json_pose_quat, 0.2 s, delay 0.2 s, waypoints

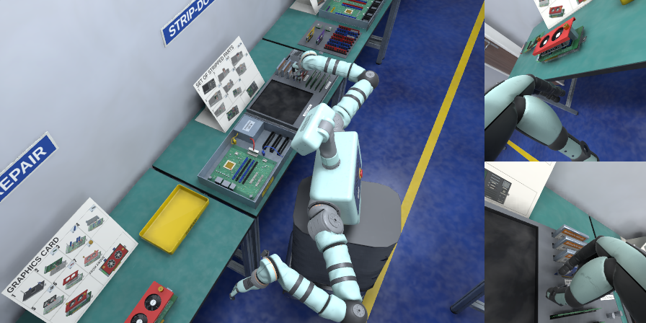R 315 -653 117, 0 0 -100, 59 -81 0, 13, tips 13 21 105, 13 57 105, 5 36 63. L 319 488 114, 0 0 -100, -87 -50 0, 81, tips 13 10 103, 18 -89 104, 3 -90 105. Base. Camera 143 913 1511, 19 -57 -80, -97 -23 -6
{"right": {"position": [0.315, -0.653, 0.117], "rotation": [0.000, -0.950, -0.312, 0.002], "gripper": 0.013, "thumb": [0.013, 0.021, 0.105], "index": [0.013, 0.057, 0.105], "middle": [0.005, 0.036, 0.063]}, "left": {"position": [0.319, 0.488, 0.114], "rotation": [0.000, 0.866, -0.499, -0.002], "gripper": 0.081, "thumb": [0.013, 0.010, 0.103], "index": [0.018, -0.089, 0.104], "middle": [0.003, -0.090, 0.105]}, "base": [0.000, 0.000, 0.000]}

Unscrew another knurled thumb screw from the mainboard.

{"right": {"position": [0.327, -0.640, 0.127], "rotation": [0.003, -0.950, -0.313, 0.003], "gripper": 0.011, "thumb": [0.013, 0.022, 0.105]}, "left": {"position": [0.319, 0.488, 0.113], "rotation": [-0.002, 0.863, -0.505, -0.002]}, "base": [0.000, 0.001, 0.001]}
